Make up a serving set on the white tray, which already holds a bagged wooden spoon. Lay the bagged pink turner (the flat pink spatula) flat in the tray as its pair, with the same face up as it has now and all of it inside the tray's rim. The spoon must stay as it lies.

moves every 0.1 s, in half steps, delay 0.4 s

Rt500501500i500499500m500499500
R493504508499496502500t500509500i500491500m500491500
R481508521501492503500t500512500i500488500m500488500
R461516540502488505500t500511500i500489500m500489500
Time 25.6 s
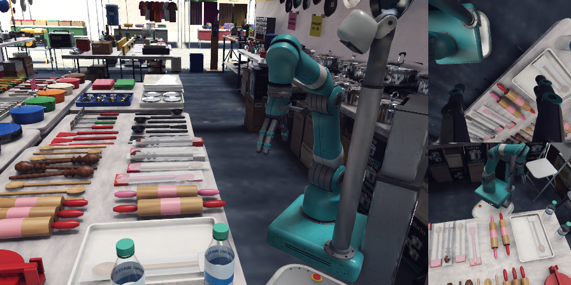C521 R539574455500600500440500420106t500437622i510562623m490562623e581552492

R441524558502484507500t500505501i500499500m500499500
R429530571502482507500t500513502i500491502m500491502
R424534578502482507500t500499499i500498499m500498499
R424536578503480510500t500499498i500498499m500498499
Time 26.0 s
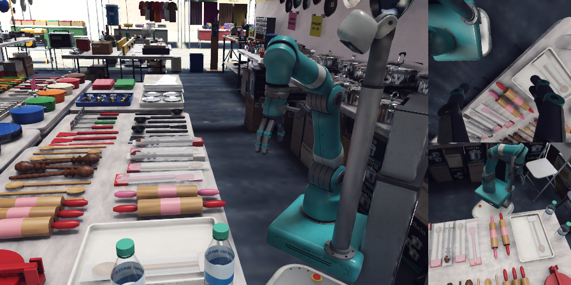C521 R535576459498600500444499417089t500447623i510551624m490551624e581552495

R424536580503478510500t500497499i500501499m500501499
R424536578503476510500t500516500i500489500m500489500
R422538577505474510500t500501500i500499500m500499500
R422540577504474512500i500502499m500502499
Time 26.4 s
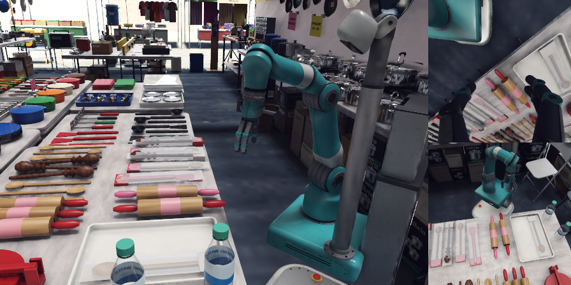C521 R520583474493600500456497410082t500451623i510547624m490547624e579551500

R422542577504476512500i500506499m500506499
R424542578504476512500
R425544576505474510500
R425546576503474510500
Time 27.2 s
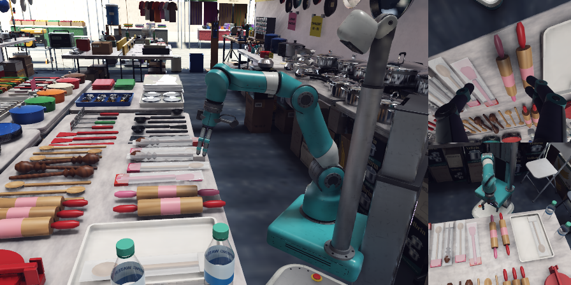C521 R488600506480598499491497400082t500452622i510548623m490548623e564557508

R430562569503482508500
R437566563503482508500
R443568557503484508500
R457558543502490505500
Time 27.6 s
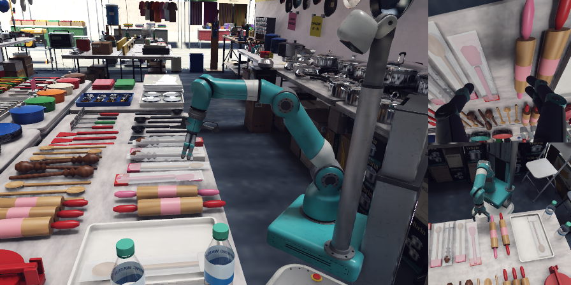C521 R471613523473596496508498400082t500451622i510548623m490548623e553564514

R473544526
R487526512
R494510504
hold
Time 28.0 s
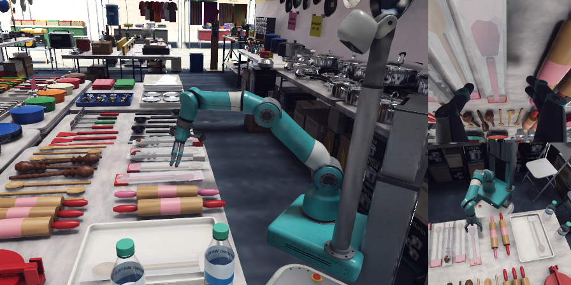C521 R461625533470595495517500401082t500451622i510548623m490548623e542575521

hold
R500500500
R500510500
R500524500
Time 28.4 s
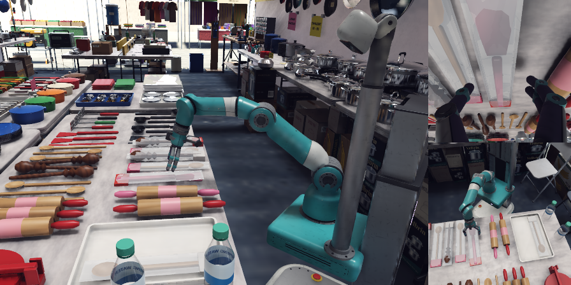C521 R460628534470595495517500401082t500451622i510548623m490548623e541578522

R500540500
R500550500
R500546500
R502536501
R502524501
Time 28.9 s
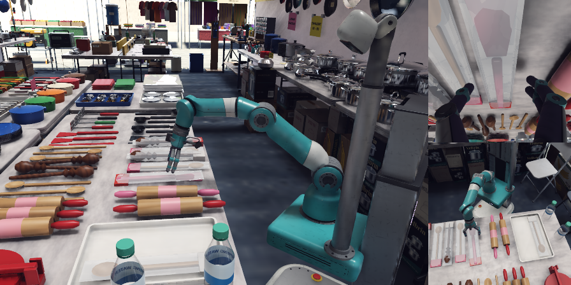C521 R460631534470595495517500401082t500451622i510548623m490548623e541577522

R500516500
R500508500
hold
hold
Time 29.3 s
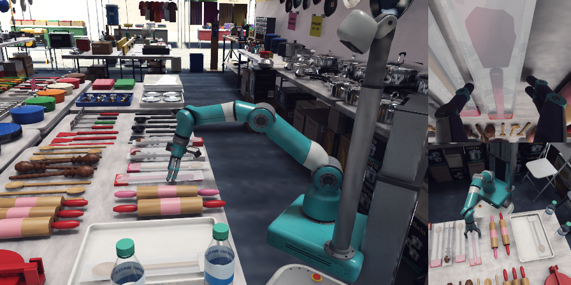C521 R460640534470595495517500401082t500451622i510548623m490548623e540578522

hold
Rt500505499i500495500m500495500
Ri500494500m500494500
Rt500505500
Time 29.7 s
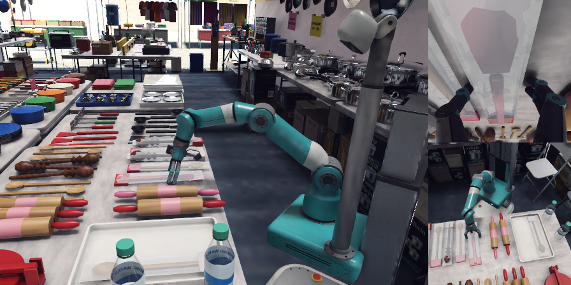C521 R460641534470595495517500401082t500452622i510548623m490548623e540578522

Ri500494500m500494500
Ri500494500m500494500
Rt500501500i500494500m500494500
Rt500503500i500494500m500494500
Rt500504500i500494501m500494501
Rt500501500i500499500m500499500
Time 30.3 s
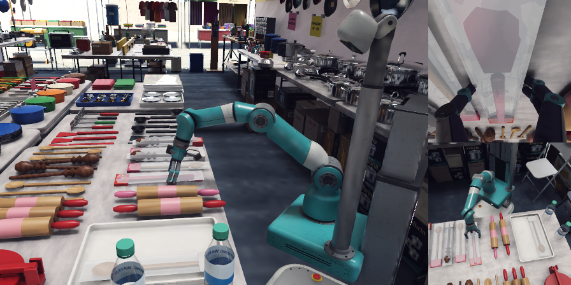C521 R460641534470595495517500401070t500457622i510541623m490541623e540578522

Rt500508500i500494500m500494500
Rt500517499i500489499m500489499
Rt500522498i500484498m500484498
hold
R500492500499500502500t500522497i500482497m500482497
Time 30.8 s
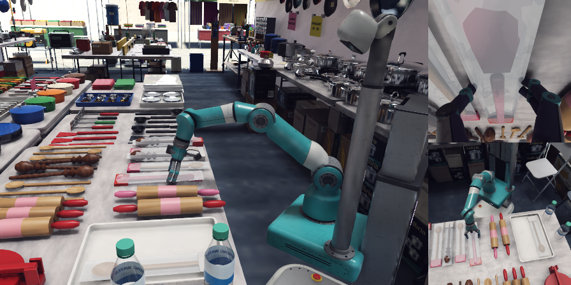C521 R460641534470595495517500401063t500459622i510536623m490536623e540578522

R500482500i500482498m500482498
R500462500
R500446500499500502500
R501434498
R502430494499500502500
R502446490
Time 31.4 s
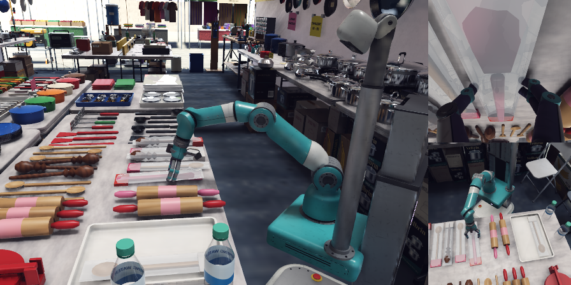C521 R460639534469595495517500401062t500459622i510536623m490536623e541577522

R500466489
R500486494
hold
hold
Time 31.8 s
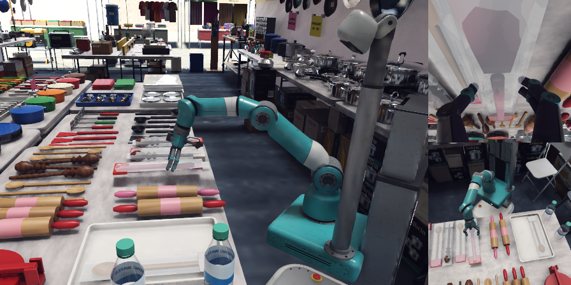C521 R460625533468595494517500401062t500459622i510536623m490536623e542576521

hold
R501498486
R504496467
R507492438
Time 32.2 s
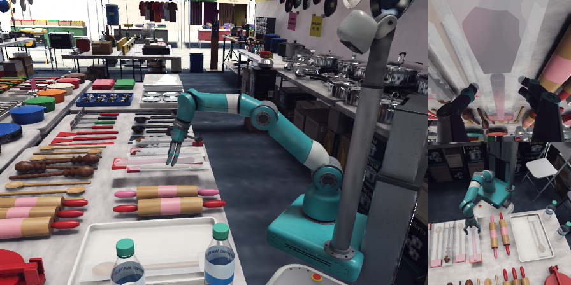C521 R460623532468595494517500401062t500459622i510536623m490536623e542575521

R510492414
R512494397
R513496391499502502500
R513496389
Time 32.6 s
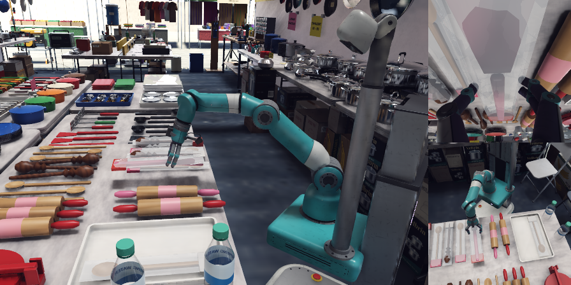C521 R461622523468595494517500401062t500459622i510536623m490536623e544573518

R513496389
R513498389500500500500
R513500389
R513502389
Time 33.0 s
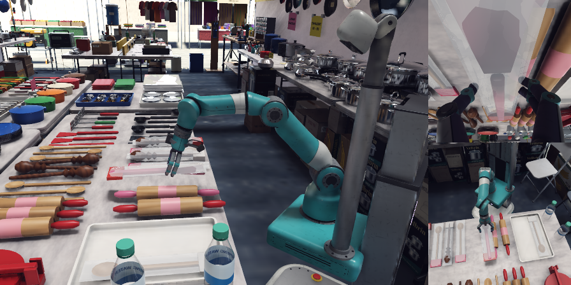C521 R464621500467594495516500401062t500459622i510536623m490536623e548568507

R513502389498502499500
R513502389
R513502389
R513504391
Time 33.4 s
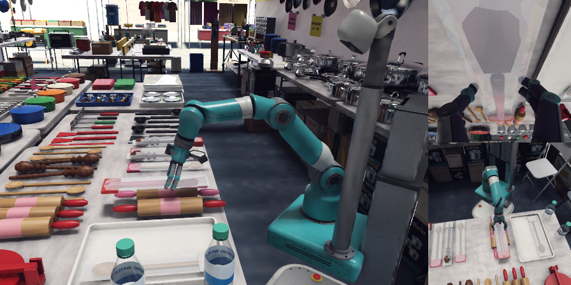C521 R466621480467594495516500401062t500459622i510536623m490536623e549568497

R512510393
R512528404
R510548420
R505558448
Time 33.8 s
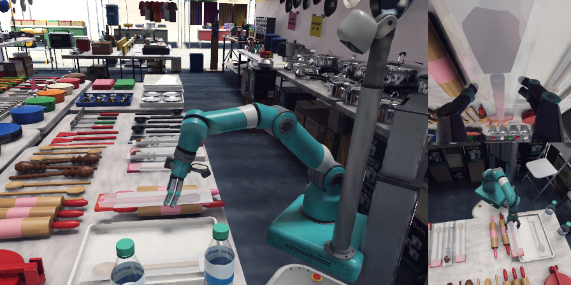C521 R469622454468594495515500401062t500459622i510536623m490536623e548573486

R502560477
R502550494
R501538498
R500526500
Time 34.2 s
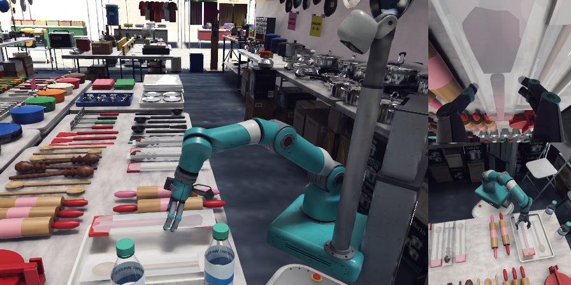C521 R471630440468594495515500401062t500459622i510536623m490536623e546580477

R499518502
R501510503
hold
hold
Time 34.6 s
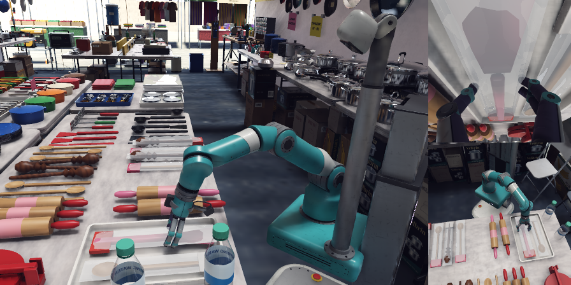C521 R471639439467594495515500401062t500459622i510536623m490536623e546581477

hold
R500500500t500511499i500491499m500491499
Rt500499500i500499500m500499500
R500498500t500499500i500502500m500502500
R500496500t500498500i500503500m500503500
R500486500t500497500i500504500m500504500
R500472500t500493500i500509500m500509500
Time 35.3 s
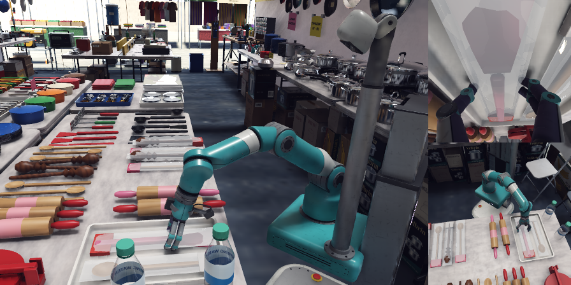C521 R471640440468594495515499401066t500456622i510536623m490536623e546581477

R502448501t500493500i500510500m500510500
R505426504t500496500
R512408507t500499500
R519404512i500502500
R528408515m500501500
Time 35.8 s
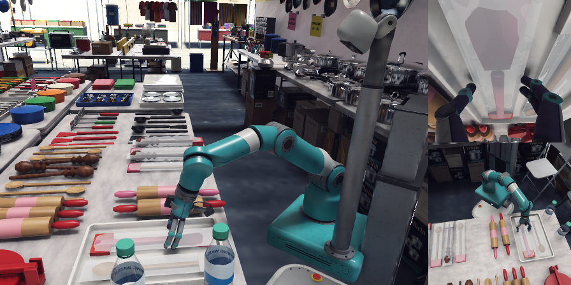C521 R471636440467594495515500401075t500452622i510542623m490542623e546580477

R534416518
R530438516
R521464512
R510486506
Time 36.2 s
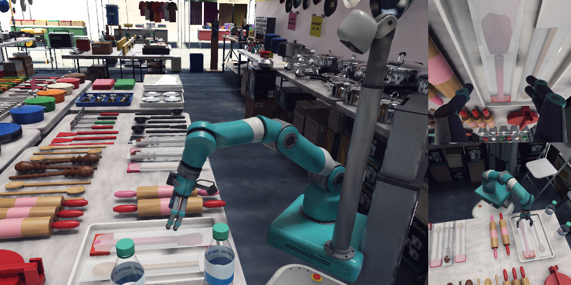C521 R475615442467594495515499401083t500450622i510548623m490548623e549576478

hold
hold
R500500500
hold
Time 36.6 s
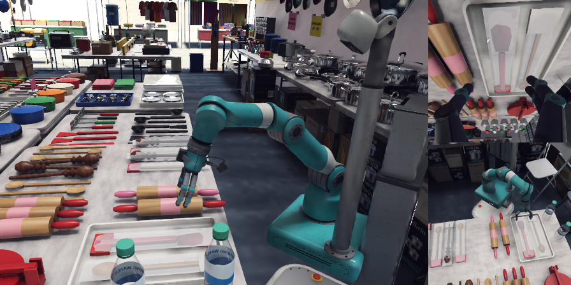C521 R480606444467594495515499401084t500450622i510548623m490548623e552571480

hold
hold
hold
hold
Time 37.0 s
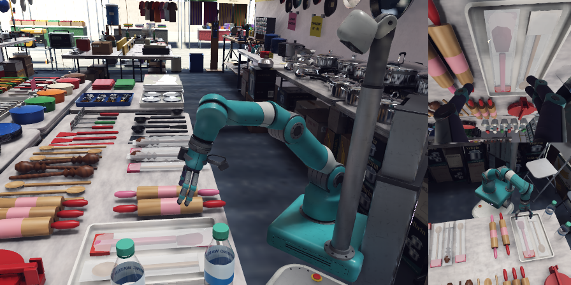C521 R480606444467594495515500401084t500450622i510548623m490548623e552572480

hold
hold
hold
hold
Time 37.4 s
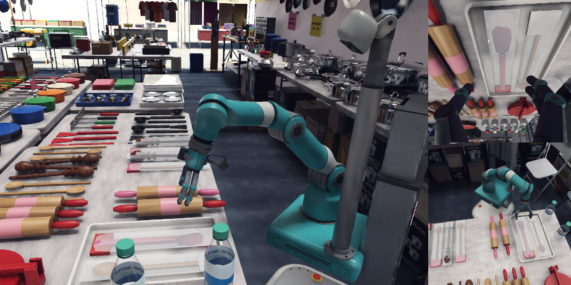C521 R480606444467594495515500401084t500450622i510548623m490548623e552572480

hold
hold
hold
hold
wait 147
done
